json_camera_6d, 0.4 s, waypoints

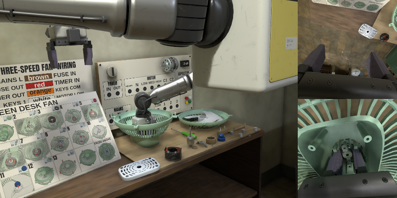R -18 177 1132, 6 98 19, -82 16 -55, 26. L -229 -109 741, 6 98 20, 78 -17 60, 94. Base. Camera 431, -6 -98 -20
{"right": {"position": [-0.018, 0.177, 1.132], "rotation": [0.565, 0.125, -0.816, -0.823, 0.159, -0.545], "gripper": 0.026}, "left": {"position": [-0.229, -0.109, 0.741], "rotation": [-0.623, -0.119, 0.773, 0.780, -0.173, 0.601], "gripper": 0.094}, "base": [0.000, 0.000, 0.000]}

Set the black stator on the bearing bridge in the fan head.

{"right": {"position": [-0.021, 0.075, 1.106], "rotation": [0.513, 0.135, -0.848, -0.856, 0.151, -0.494], "gripper": 0.026}, "left": {"position": [-0.229, -0.109, 0.741], "rotation": [-0.623, -0.119, 0.773, 0.780, -0.173, 0.601], "gripper": 0.094}, "base": [0.000, 0.000, 0.000]}
